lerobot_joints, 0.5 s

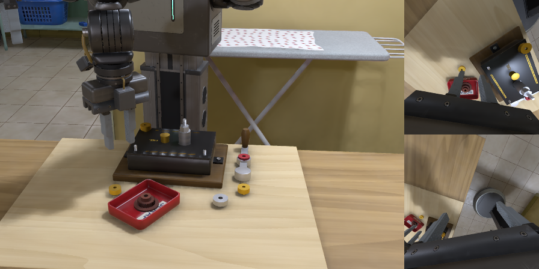R joints 144 23 -126 115 -59 40 -136, 457 -192 1138, 1 1 -100, -73 -68 -1, 110. L joints 111 6 -119 72 -71 28 25, 612 118 990, 0 0 -100, -77 64 0, 33. Torso joints 711. Base. Camera 1326 458 1390, -87 -22 -45, -25 97 1
{"right_j1.pos": 144.3, "right_j2.pos": 22.9, "right_j3.pos": -126.2, "right_j4.pos": 114.6, "right_j5.pos": -58.8, "right_j6.pos": 39.7, "right_j7.pos": -136.2, "right_grip.pos": 100, "left_j1.pos": 111.1, "left_j2.pos": 6.4, "left_j3.pos": -119.0, "left_j4.pos": 71.7, "left_j5.pos": -71.0, "left_j6.pos": 28.4, "left_j7.pos": 25.0, "left_grip.pos": 30, "t1.pos": 710.6, "forward.pos": 0.0, "left.pos": 0.0, "turn_left.pos": 0.0}

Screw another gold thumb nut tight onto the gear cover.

{"right_j1.pos": 144.4, "right_j2.pos": 22.9, "right_j3.pos": -126.1, "right_j4.pos": 114.7, "right_j5.pos": -58.8, "right_j6.pos": 39.7, "right_j7.pos": -136.1, "right_grip.pos": 100, "left_j1.pos": 102.2, "left_j2.pos": 1.8, "left_j3.pos": -119.2, "left_j4.pos": 55.8, "left_j5.pos": -72.3, "left_j6.pos": 26.0, "left_j7.pos": 41.5, "left_grip.pos": 30, "t1.pos": 710.6, "forward.pos": 0.1, "left.pos": 0.0, "turn_left.pos": 0.0}
